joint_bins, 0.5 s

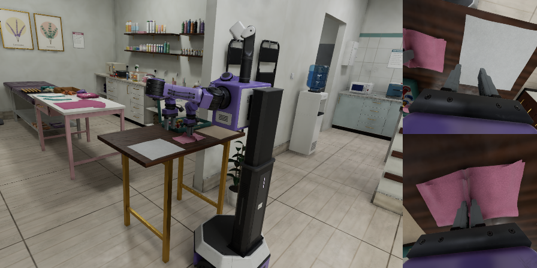R joints 103 5 54 93 -59 -65 100, 437 22 27, 0 0 -100, 4 100 0, 10. L joints 112 63 60 124 -61 -91 85, 415 231 123, 0 0 -100, 0 100 0, 41. Torso joints 772. Base. Camera -735 1213 579, 63 -71 -31, -73 -68 7

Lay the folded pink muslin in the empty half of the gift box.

126 126 126 125 128 130 127 69 128 128 128 128 128 128 128 111 128 128 128 128
